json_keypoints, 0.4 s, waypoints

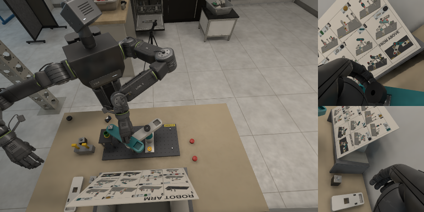R 401 -420 289, 0 0 -100, 97 26 0, 68, tips 13 -1 104, 17 79 105, 3 80 105, -11 80 102, -23 78 91. L 503 -60 227, 0 0 -100, -94 34 0, 30, tips 12 -19 104, 20 -63 105, 5 -61 105, -9 -36 47, -18 -35 43. Base. Camera 854 -67 899, -51 29 -81, 54 84 -3
{"right": {"points": [401.5, -419.6, 408.8, 359.0, -431.2, 288.9, 443.7, -408.3, 288.8], "thumb": [12.8, -0.7, 104.4], "index": [17.1, 79.4, 105.1], "middle": [3.3, 79.7, 105.2], "ring": [-10.6, 80.0, 102.4], "little": [-22.8, 78.1, 90.5]}, "left": {"points": [502.8, -59.9, 347.0, 478.9, -51.6, 227.0, 526.3, -68.6, 227.0], "thumb": [11.9, -19.0, 104.4], "index": [20.0, -62.6, 105.4], "middle": [5.5, -61.4, 105.0], "ring": [-8.6, -35.7, 47.1], "little": [-18.3, -34.8, 42.7]}, "base": [0.0, 0.0, 0.000]}

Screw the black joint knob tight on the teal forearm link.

{"right": {"points": [401.5, -419.8, 408.7, 358.9, -431.4, 288.8, 443.8, -408.5, 288.6], "thumb": [13.0, -0.8, 104.4], "index": [17.1, 79.5, 105.0], "middle": [3.3, 79.0, 105.2], "ring": [-10.6, 79.7, 102.2], "little": [-23.4, 81.4, 89.0]}, "left": {"points": [500.0, -54.9, 344.6, 484.3, -51.9, 224.3, 517.9, -64.0, 224.9], "thumb": [13.3, -31.9, 100.9], "index": [18.8, -55.1, 103.3], "middle": [5.5, -55.0, 103.1], "ring": [-8.8, -35.9, 47.0], "little": [-17.9, -34.8, 42.6]}, "base": [0.1, -0.2, 0.001]}
